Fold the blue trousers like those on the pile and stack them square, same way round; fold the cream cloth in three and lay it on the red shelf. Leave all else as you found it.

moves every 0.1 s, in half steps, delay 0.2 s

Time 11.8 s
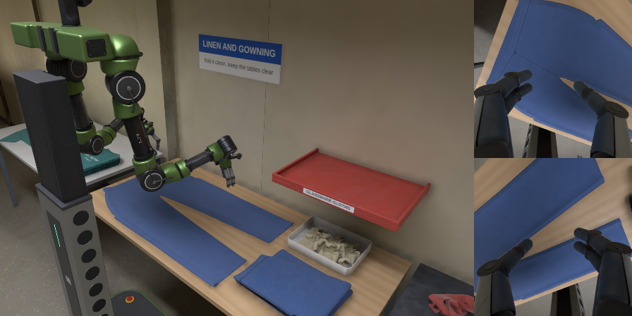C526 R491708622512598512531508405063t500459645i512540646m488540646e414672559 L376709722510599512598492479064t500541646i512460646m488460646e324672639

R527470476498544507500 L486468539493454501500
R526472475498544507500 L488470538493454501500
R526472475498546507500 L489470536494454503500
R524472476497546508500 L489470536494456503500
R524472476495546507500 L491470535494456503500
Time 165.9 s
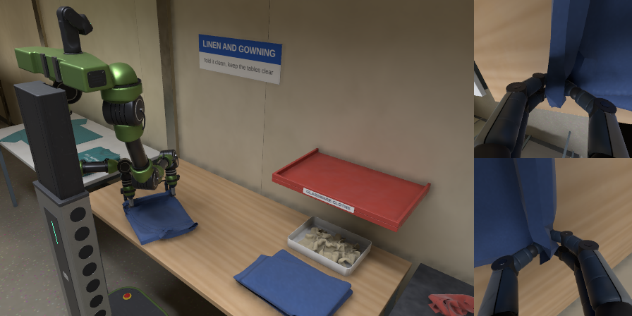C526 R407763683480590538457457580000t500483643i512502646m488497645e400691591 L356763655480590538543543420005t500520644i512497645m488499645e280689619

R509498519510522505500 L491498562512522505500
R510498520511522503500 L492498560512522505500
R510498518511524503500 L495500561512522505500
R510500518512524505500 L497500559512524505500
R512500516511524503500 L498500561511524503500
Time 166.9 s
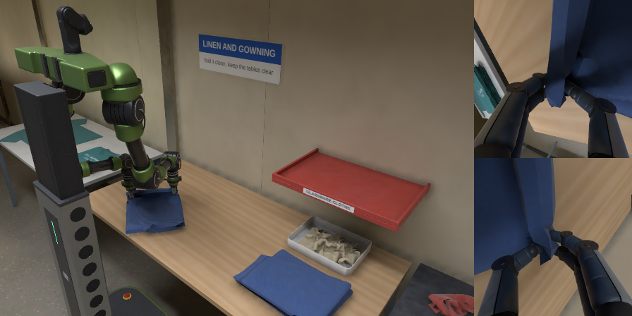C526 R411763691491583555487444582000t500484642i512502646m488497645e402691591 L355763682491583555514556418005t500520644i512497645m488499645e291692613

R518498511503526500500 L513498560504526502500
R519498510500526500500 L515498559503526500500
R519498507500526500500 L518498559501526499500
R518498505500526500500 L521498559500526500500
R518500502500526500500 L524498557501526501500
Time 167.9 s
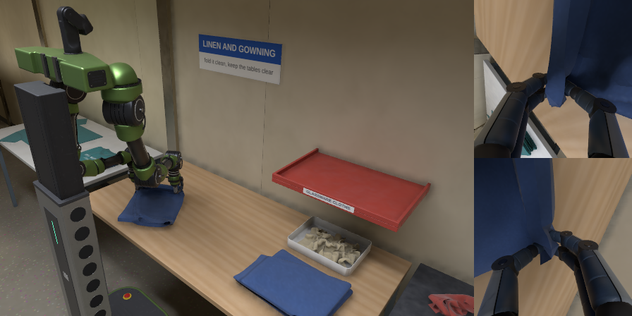C526 R420763695512582556518443580000t500484642i512501645m488497645e402690594 L363763707512582556482557420005t500520644i512497645m488499645e307696623

R526498490500528500500 L544498544501528499500
R525498489500528500500 L546496542503528500500
R525498486500528500500 L547496538501528501500
R526498485500528500500 L550496536501528501500
R527498482500528500500 L553498533500528500500
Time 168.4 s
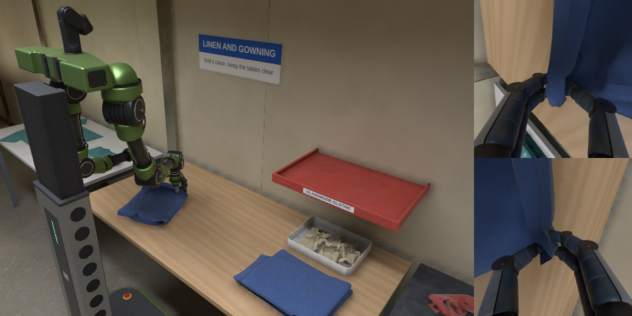C526 R425763694524582552533443575000t500484642i512501645m488497645e403690594 L373763717523582553467558425005t500520644i512497645m488499645e315697633

R528500480500528500500 L555498529500528500500
R527500479500526500500 L554498524500528500500
R524500479500526500500 L551498521500526500500
R518498481500522500500 L544498517500522500500
R514498485500518500500 L536496513501518499500
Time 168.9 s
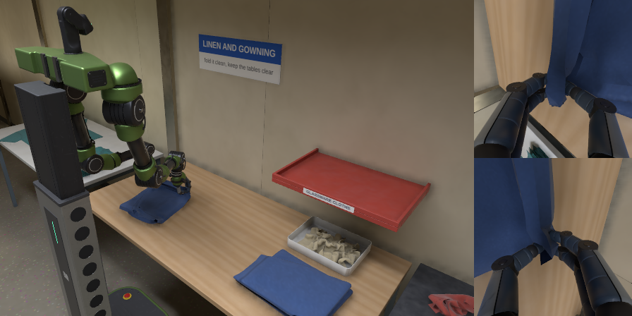C526 R431763690533582546548443567000t500484642i512501645m488497645e404690592 L384763723533582547453557433005t500520644i512497645m488499645e322696642

R509498489501512499500 L525496507501512499500
hold
hold
hold
R500498497
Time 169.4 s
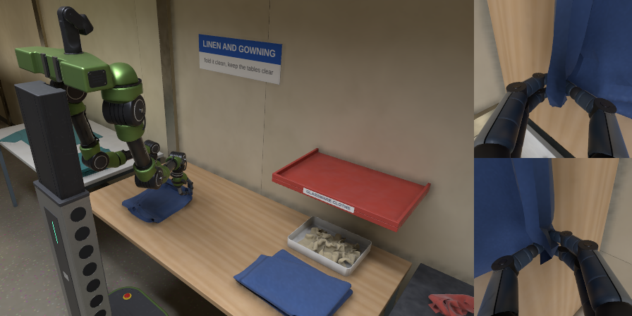C526 R434763688538582543554442561000t500484643i512501645m488497645e404691591 L390763725538582544446558438005t500520644i512497645m488499645e325695645

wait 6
R503498495500504500500 L507498502500504500500
R506496492500508500500 L515496505500508500500
R511496488500512500500 L528496507500514500500
R514494485499516501500 L538494509500518500500
R517496480499520501500 L548494511500522500500
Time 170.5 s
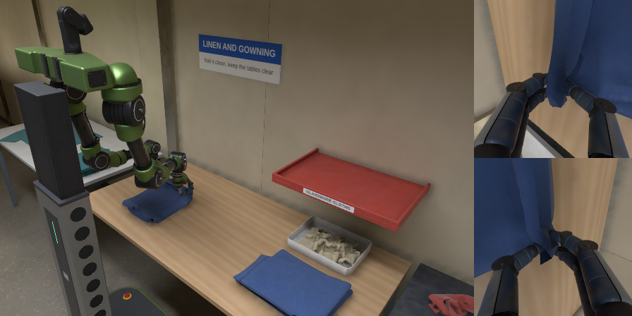C526 R435762687540582542556442559000t500484643i512501645m488497645e404691591 L393763726540582542444558440005t500520644i512497645m488499645e326695647

R518496476498524504500 L555494510503526500500
R519498473498526504500 L558496508504528499500
R519498473497528505500 L559498506506528498500
R517498471495528507500 L559498503506528495500
R516498470494526508500 L559498501506526495500
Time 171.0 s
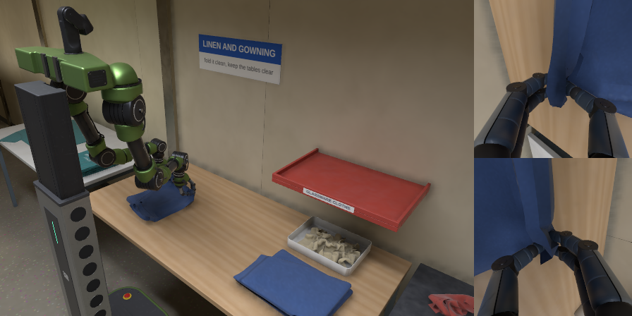C526 R438762683544583534567445550000t500484643i512501645m488497645e405691590 L404762728547581536435559452005t500520644i512497645m488499645e333693653

R516498470494526508500 L560498498509526495500
R513498470495526510500 L558498493509526495500
R513498467495528510500 L560498492509528495500
R512498468495528510500 L557498489509528495500
R510498467494526511500 L557498489509528495500
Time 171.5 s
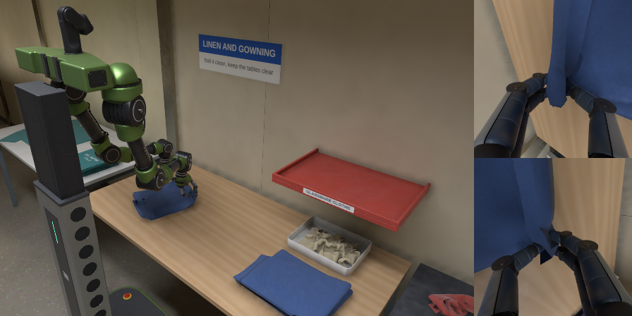C526 R442762676544587522579451538000t500484643i512501645m488497645e406691589 L417763728556578530429563468005t500520644i512497645m488499645e338691656

R509498468495526512500 L556498485510526496500
R509496468497526511500 L556498485512526495500
R508498466497526511500 L556496482512526495500
R506498465497526511500 L555496478510526496500
R505498463498528513500 L555498475510526499500
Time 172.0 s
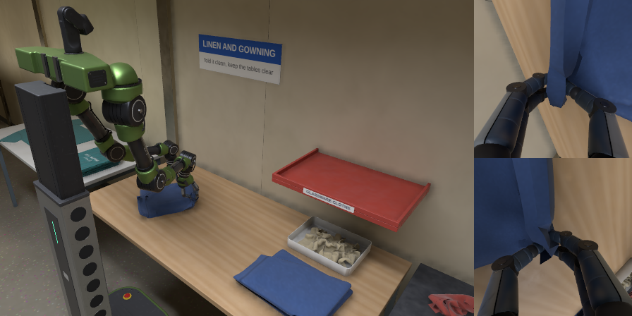C526 R444762670540591511588459523000t500484643i512501645m488497645e407692587 L429763725563574523427567487005t500520644i512497645m488499645e344688658

R502498463499528511500 L554498473511526501500
R502498463499528511500 L553498472511526501500
R499498463499526511500 L551496470511526503500
R499498463499526511500 L551496468511526503500
R496498463499526511500 L549498465512526505500
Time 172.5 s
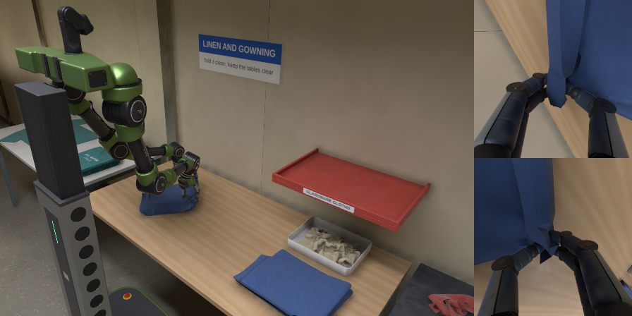C526 R444762663533594503594467505000t500484643i512501645m488497645e408693583 L440762720567573516426567505005t500520644i512497645m488499645e350686659

R495498464499526511500 L547498463512524505500
R495498464499526511500 L546498462512524505500
R494498463501526513500 L545496460514524504500i500519489
R491498463502528511500 L544496456515524505500
R491498463502528511500 L542496454515524505500
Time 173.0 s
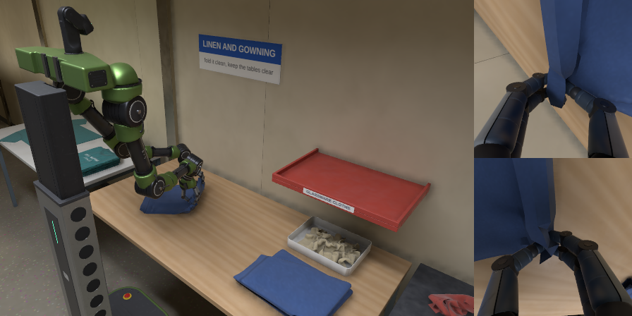C526 R443762655525597497596475487000t500484643i512501645m488497645e407694578 L451763712566574511426563524005t500520644i512497645m488499645e357683658

R488500462502526511500 L541496453515524505500
R489498464502526511500 L538498453514524506500
R487500464504526510500 L537498451515522508500
R485498465504526510500 L536498450514522509500
R482498465505526512500 L533496449514522509500
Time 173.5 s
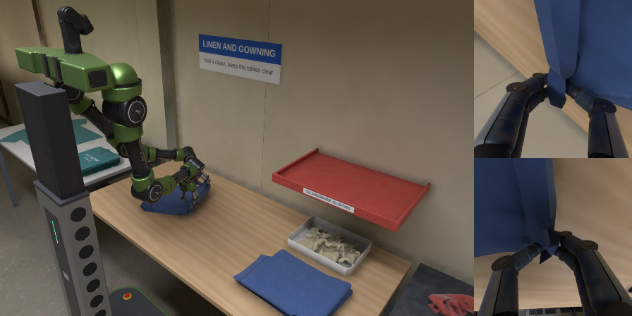C526 R441762648516599495593483468000t500484643i512501645m488497645e404696571 L459763702564577507429556542004t500520644i512497645m488499645e362681655

R481498466505526512500 L530496447512522511500
R479500465506526510500 L529496445511522512500
R479498465505526509500 L527496446511522512500
R478498466505526509500 L523496445511522512500
R478498469505526509500 L523496445511522512500
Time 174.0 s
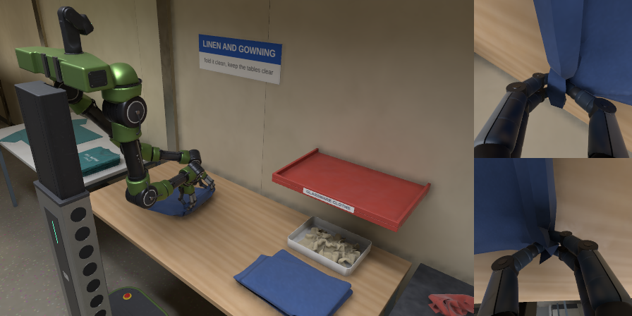C526 R438762641508600496587491451000t500484643i512501645m488497645e400697563 L465763691558581504432546557004t500520644i512498645m488499645e369677651

R478498472505524509500 L519498446509522510500
R479500473507522507500 L517496450509518510500
R482500476505518506500 L511496458507514507500
R485500484504514504500 L506496468505512506500
R489498491503508503500 L504498480
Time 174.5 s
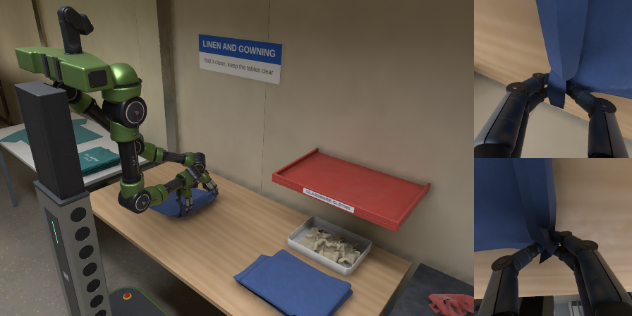C526 R434762636501600499577498436000t500484643i512501645m488497645e395697556 L469762680552586501438536569004t500520644i512498645m488499645e374674647

R493498495
hold
L499498501501500499500
hold
hold
hold
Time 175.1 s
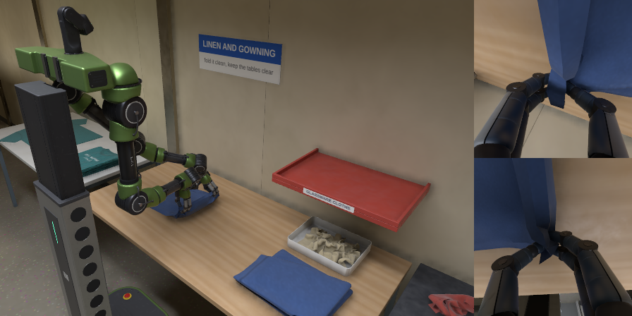C526 R433762634500600500575500434000t500484643i512501645m488497645e394697554 L470763677551586501440535572004t500520644i512498645m488499645e375673646

B499498500
B498492500
B495483500
L500496497 B493474500
B490466500
B488459500
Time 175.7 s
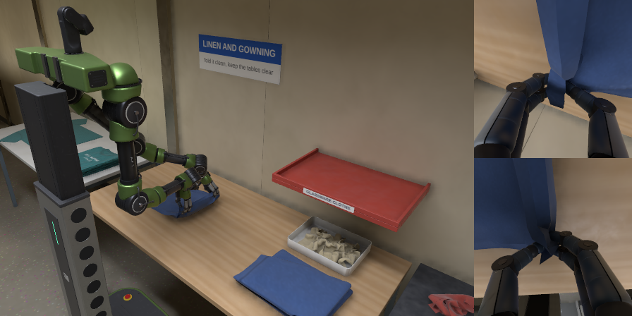C526 R435762631500600500575500434000t500484643i512501645m488497645e397697549 L472763674551586501440535572004t500520644i512498645m488499645e378674640

B486452500
B484446500
B483442500
B482439500
B482436500
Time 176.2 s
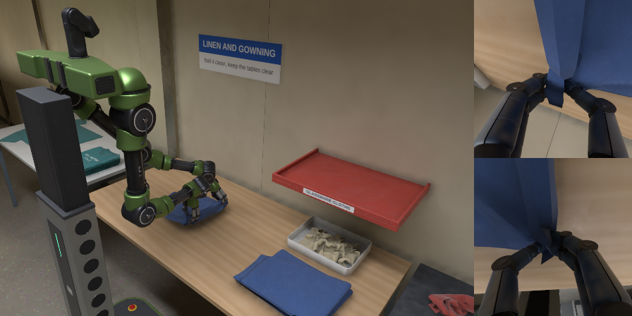C526 R449762609500600500575500434000t500484643i512501645m488497645e411697525 L486762651551586501440535572004t500520644i512498645m488499645e393674617

B481435500
B481436500
B482438500
B483441500
B484446500
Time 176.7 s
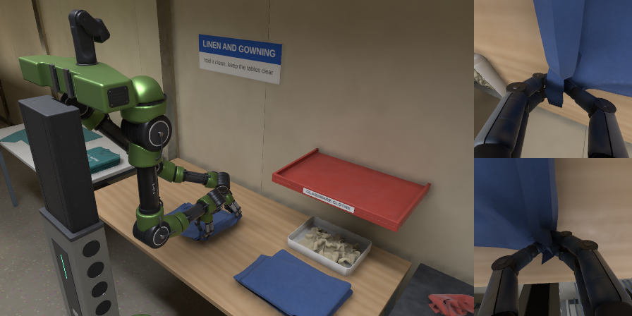C526 R468762578500600500575500434000t500484643i512501645m488497645e430697495 L505762621551586501440534572004t500520644i512498645m488499645e412674587

B485451500
B488457500
B490464500
B492472499
B494481499
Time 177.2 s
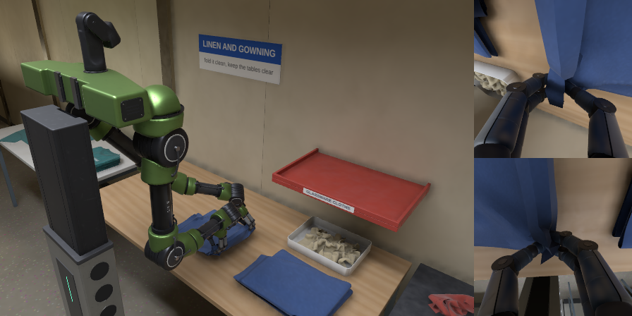C526 R483762554500600500575501434000t500484643i512501645m488497645e444697473 L520762597551586501440534572004t500520644i512498645m488499645e425674565

B497490500
hold
hold
hold
hold
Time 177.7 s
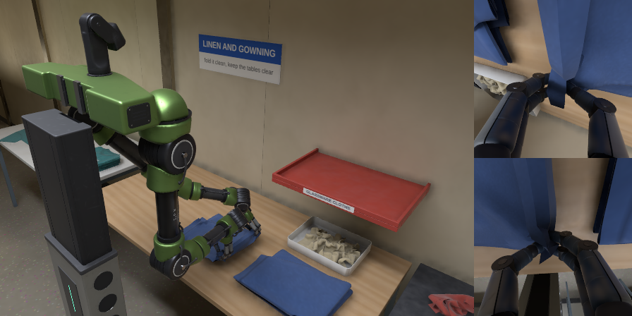C526 R486762548500600500575500433000t500484643i512501645m488497645e447697468 L524762591551586501440534572004t500520644i512498645m488499645e428674560

hold
R499494496 L499492496
R499488496 L499488496500500500500
R499480496 L497480497
R500474494 L499474496
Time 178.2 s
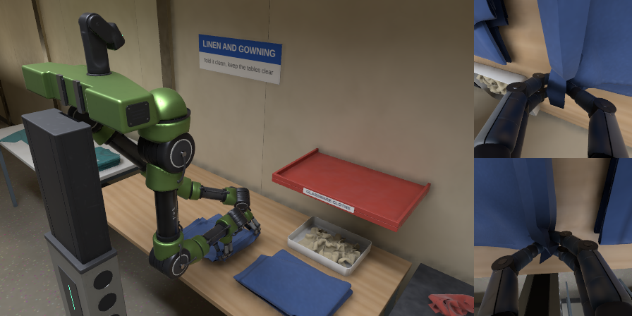C526 R486762548500600500575500433000t500484643i512501645m488497645e447697468 L524762591551586501440534572004t500520644i512498645m488499645e428674560

R502468493 L500468494
R502464493 L502464493
R502464490 L502464493
R500466492 L502466493
R500472492 L500472494
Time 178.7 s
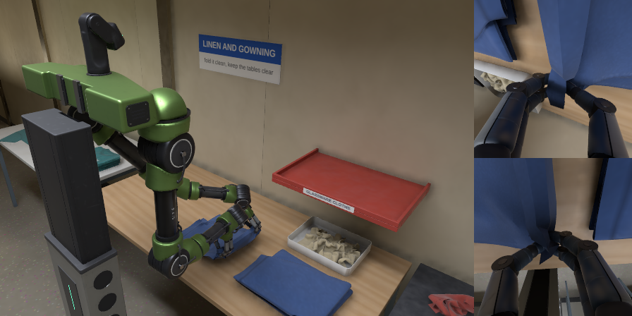C526 R487756547500600500575500434000t500484643i512501645m488497645e446697468 L524756590550586501440534572004t500520644i512498645m488499645e426676559

R499478496 L499478496
hold
R499492499 L497492500
hold
hold
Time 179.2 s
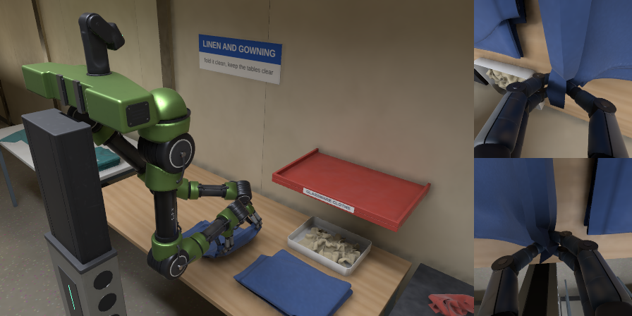C526 R487752546500600500575500434000t500484643i512501645m488497645e446697467 L525752589550586501440535572004t500520644i512498645m488499645e425677558

hold
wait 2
B500497500
B500489500
B499476500
B498464501
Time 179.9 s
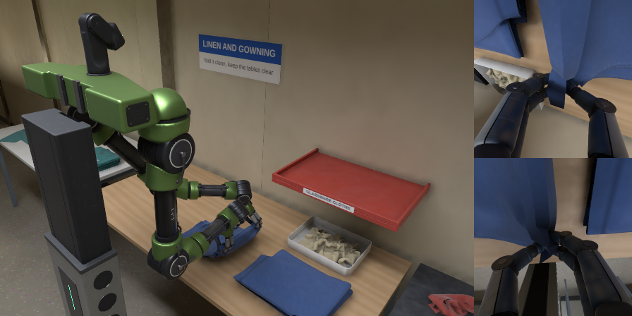C526 R488751546500600500575500434000t500484643i512501645m488497645e447697466 L525752589551586501440535572004t500520644i512498645m488499645e426677557

B498454501
L508498491 B498448500
B497443500
B497443501
B497445501
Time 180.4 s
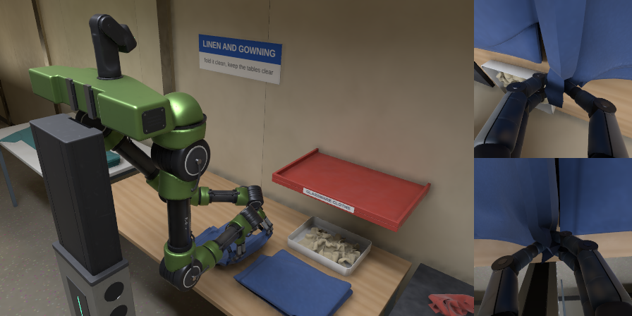C526 R504751530500600500575500434000t500484643i512501645m488497645e465697449 L541752573550586501440535572004t500520644i512498645m488499645e443677540

B498451500
B498459500
B499470500
B499481500
hold
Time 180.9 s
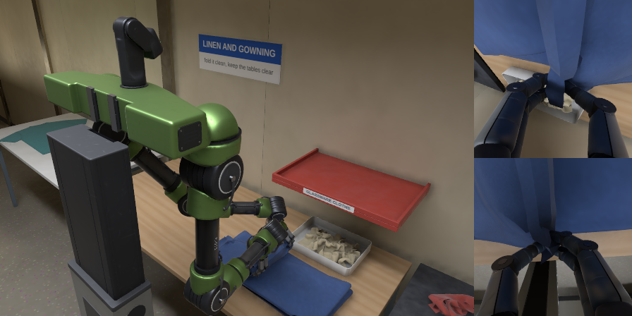C526 R523751511500600500575501434000t500484643i512501645m488497645e482697432 L560752554550586501439534572004t500520644i512498645m488499645e460677523

hold
hold
hold
hold
hold
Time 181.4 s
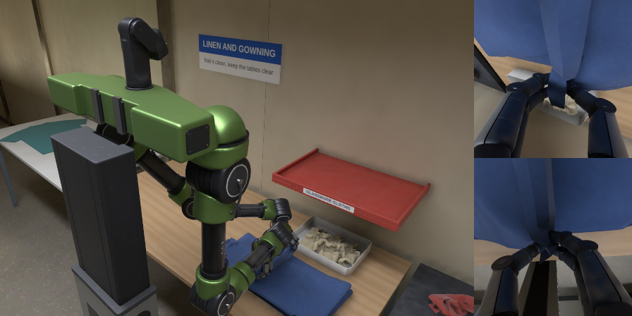C526 R524751510500600500575500434000t500484643i512501645m488497645e483697431 L561752553551586501439535571004t500520644i512498645m488499645e462677522

hold
hold
hold
L496498501500500500500
hold
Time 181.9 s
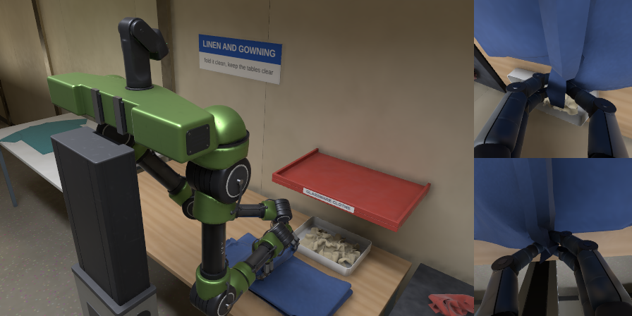C526 R525751510500600500575500434000t500484643i512501645m488497645e483697431 L562752552550586501439535572004t500520644i512498645m488499645e462677522

L499498499
hold
B500496500
B500485500
B500472500
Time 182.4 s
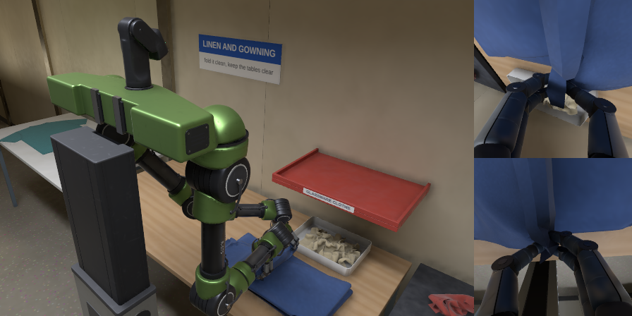C526 R525751510500600500575500434000t500484643i512501645m488497645e484697430 L562752552550586501439534571004t500520644i512498645m488499645e462677521

B500460500
B501452500
B501445500
B500443500
B500445500
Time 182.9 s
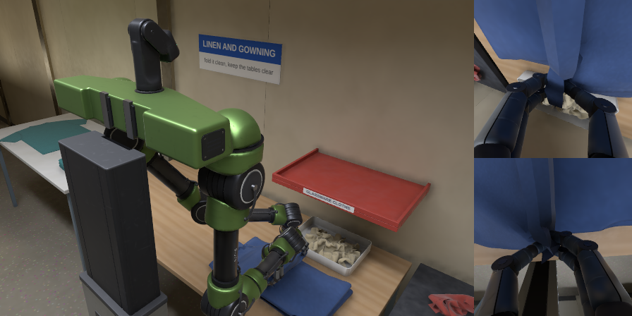C526 R539751498500600500575500434000t500484643i512501645m488497645e500697416 L576752540550586501439534571004t500520644i512498645m488499645e479677507

B501450500
B501458500
B500468500
B500480500
hold
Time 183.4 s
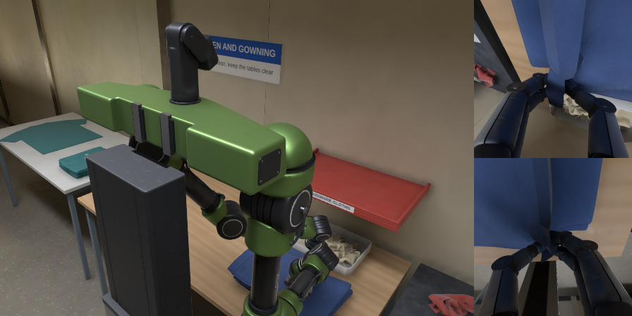C526 R559751480500600500575501434000t500484643i512500645m488497645e518697400 L596752522550587501439534572004t500520644i512498645m488499645e497677491

hold
hold
hold
hold
hold
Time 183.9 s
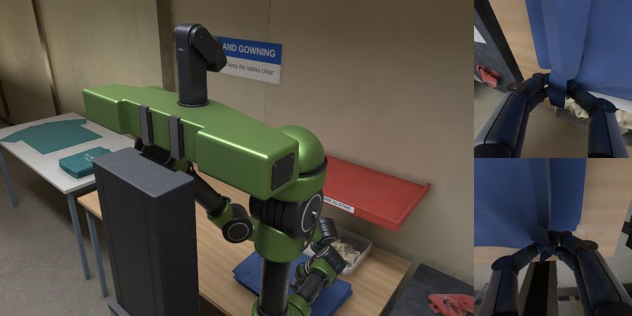C526 R561751478500600500575500434000t500484643i512500645m488497645e520697399 L598752521550586501439535571004t500520644i512498645m488499645e498677490

hold
hold
hold
hold
hold
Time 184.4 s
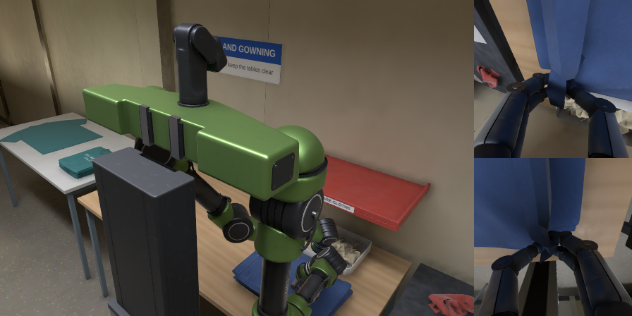C526 R562751478500600500575500434000t500484643i512500645m488497645e520697399 L598752520550587501439534571004t500520644i512498645m488499645e499677490

hold
hold
hold
R496498501 L497498500
R494498502 L494498502 B500498500
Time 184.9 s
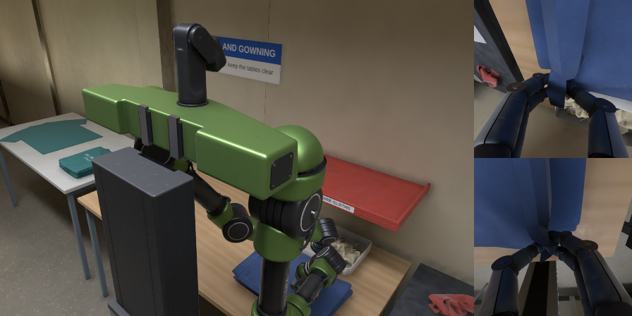C526 R561751478500600500575500434000t500484643i512500645m488497645e520697399 L598752521550587501439534571004t500520644i512498645m488499645e499677490

R490498504 L490498504 B501496500
R488498505 L487498506 B501494500
R484498506 L485498508 B501493500
R480498510 L482498510 B501491500
R475498511 L477498513 B502490500
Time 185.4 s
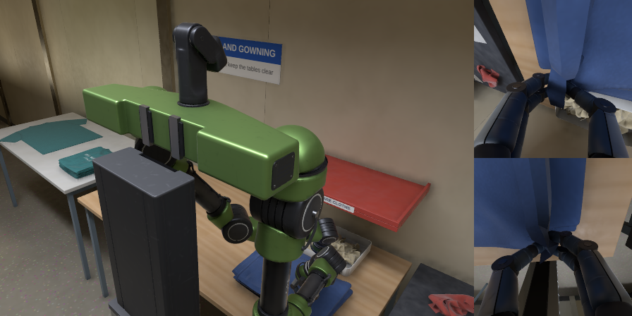C526 R562751478500600500575500434000t500484643i512500645m488497645e522697397 L598752521550586501439535571004t500520644i512498645m488499645e499678489

R474498515 L474498515 B502488500
R472500517 L472498517 B502487500
R469500519 L469498519 B502486500
R466498519 L466498519 B502485500
R465498520 L465498520 B502484500
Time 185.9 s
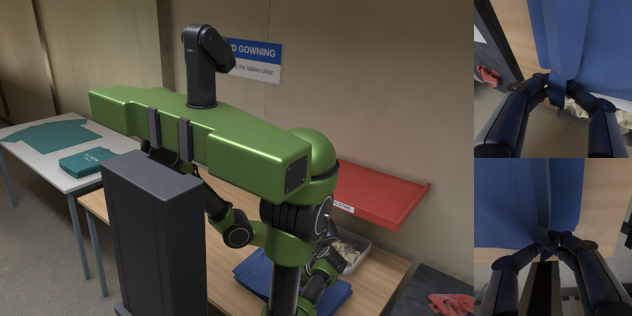C526 R562751478500600500575500434000t500484643i512500645m488497645e528697393 L599752520550586501439534571004t500520644i512498645m488499645e499682486

R463498519 L465498520 B503484500
R462498520 L463498522 B503484500
R462498523 L462500523 B503484500
R462498523 L463498522 B502484500
R462498520 L463498522 B502484500
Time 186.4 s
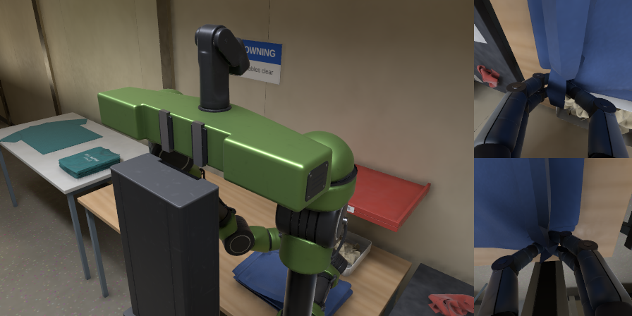C526 R562751478500600500575500434000t500484643i512500645m488497645e536697389 L599752520550587501439534571004t500520644i512498645m488499645e500685481

R463498519 L465498520 B502484500
R463498519 L465498520 B503485500
R466498519 L468498521 B502486500
R469498519 L469500519 B502487500
R472498517 L472498517 B502488500
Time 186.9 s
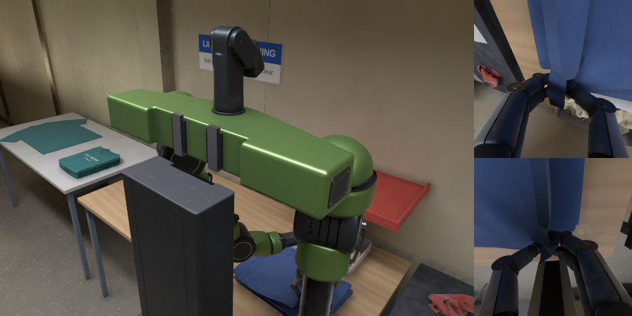C526 R562751478500600500575500434000t500484643i512500645m488497645e544697385 L599752520550586501439534571004t500520644i512498645m488499645e500688477

R472498514 L474498515 B502490500
R477500513 L477498513 B501491500
R480500510 L480498510 B501492500
R483498507 L484498509 B501494500
R488498505 L488500505 B501496500
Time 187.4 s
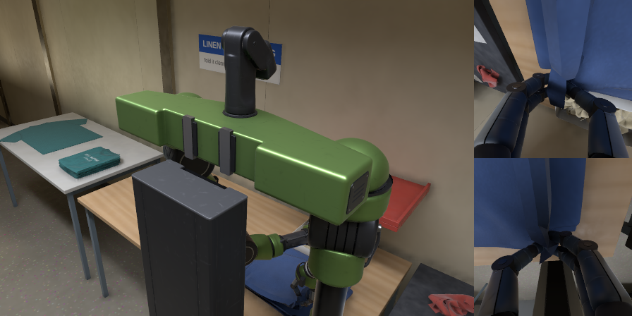C526 R561751478500600500575500434000t500484643i512500645m488497645e549697383 L598752521550586501439535571004t500520644i512498645m488499645e501690474

R490498504 L491500505
hold
hold
hold
R499498499
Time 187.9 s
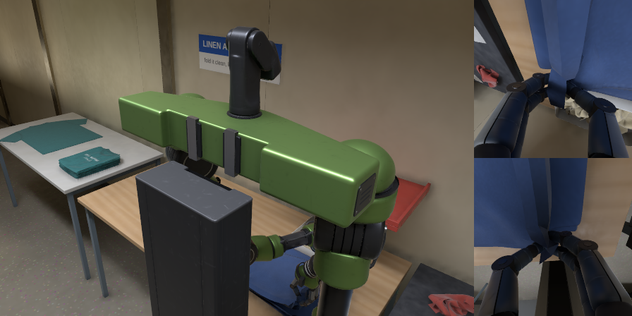C526 R561751478500600500575500434000t500484643i512500645m488497645e550697383 L598752521550586501439534571004t500520644i512498645m488499645e501690474

hold
hold
R500502497 L502500496501500501500
R503504495501500501500 L503504495503498503500
R506510489503500503500 L506508489505496506500
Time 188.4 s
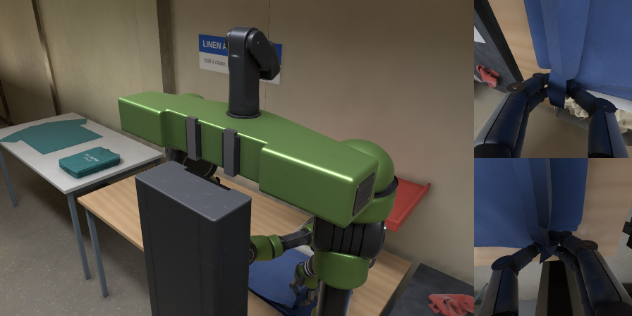C526 R561751478500600500575500434000t500484643i512500645m488497645e550697383 L598752521550586501439534571004t500520644i512498645m488499645e501690474

R509512486504500504500 L511512485509496508500
R511518485505500506500 L514516482511496509500
R511520485505500506500 L515518481512494511500
R511522485505500506500 L514520482512494511500
R509522486507500507500 L514520482513492512500
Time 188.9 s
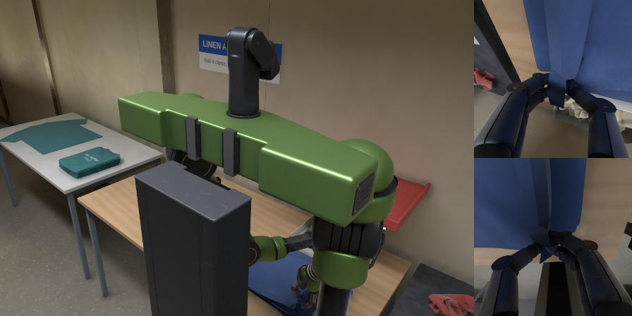C526 R563754477497600503575504434000t500484643i512500645m488497645e549697381 L599754519546589507436528571004t500520644i512498645m488499645e505689473

R508522488507500507500 L512518487512494513500
R506522489507500507500 L511518488510494515500
R505522490505500506500 L509518489510494515500
R505522493505500506500 L506520489509494513500
R503520495505500506500 L505518490509494513500
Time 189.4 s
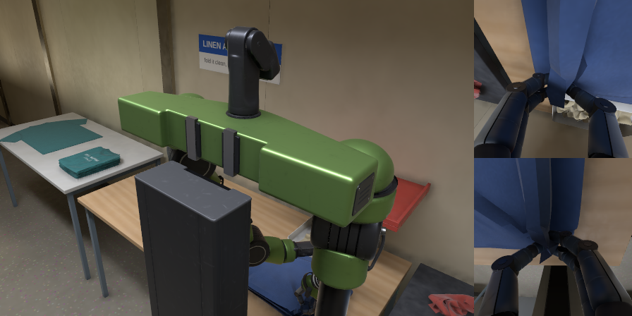C526 R564759474492599507575511434000t500484643i512500645m488497645e548697380 L602759516536592516430515570004t500520644i512498645m488499645e514684472

R500518494505500506500 L502516493509494510500
R499514496505500506500 L502514496508494509500
R500512497 L499514496507496507500
Li500519490
hold
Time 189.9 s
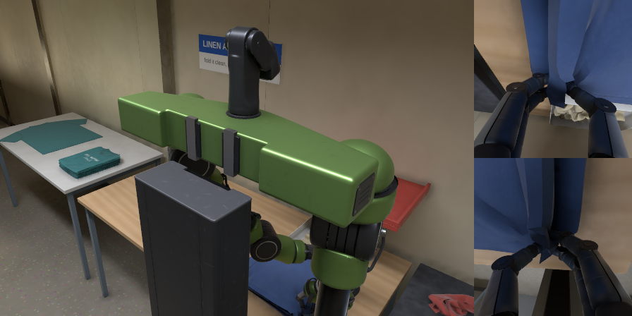C526 R565763474487599511574516435000t500484643i512500645m488497645e548696379 L603762515528593524426505567005t500520644i512498645m488498645e522680472

hold
hold
hold
R499500499 L496504501497500500500
R499496499 L496502501496500498500
R499492499 L494498500495502497500
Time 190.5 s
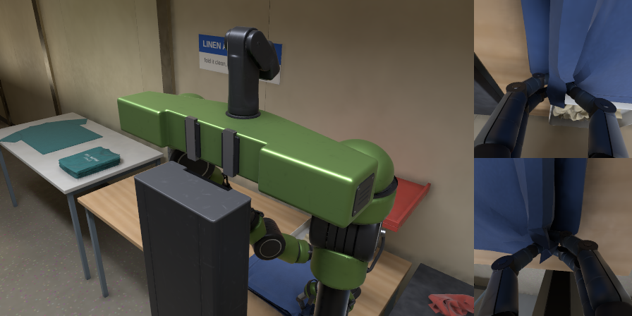C526 R565763474487598511574517435000t500484643i512500645m488497645e548697380 L603762515526593526426502567005t500520644i512498645m488498645e523679472

R500490497501500499500 L496496498493502495500
R503490495 L499496496493502495500
R506494489 L503498492
R509498486 L508500488
R509500486 L509502486
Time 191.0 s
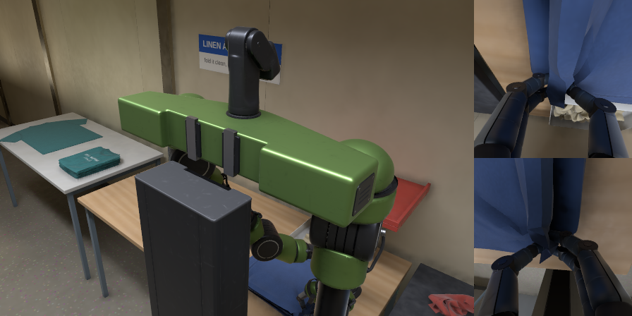C526 R566762473487598512574517435000t500484643i512500645m488497645e547696379 L603761515528593522426506567005t500520644i512498645m488498645e521680472

R509500489 L509502486
R506500492 L506502489
hold
hold
hold
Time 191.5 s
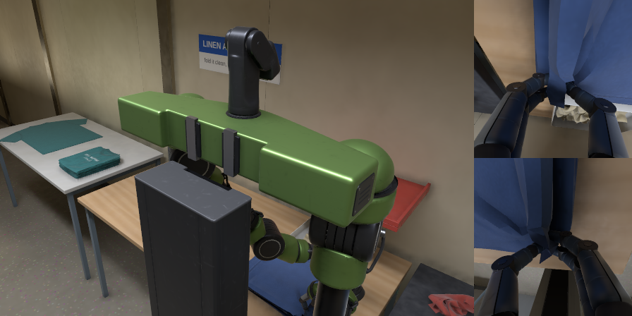C526 R567762471487598512574518435000t500484643i512500645m488497645e547696378 L605761513528593522426506567005t500520644i512498645m488498645e523679472

L499498499500500500500
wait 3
R500498497499498499500
Rt500515494i500491494m500492494 L501502499497502497500t500483493i500510494m500510494
R499498499497500497500t500498500i500513500m500515501 Lt500499499i500489500m500488500
R499498499497500497500t500483503i500525502m500531503 L501500499t500514502i500471502m500475502
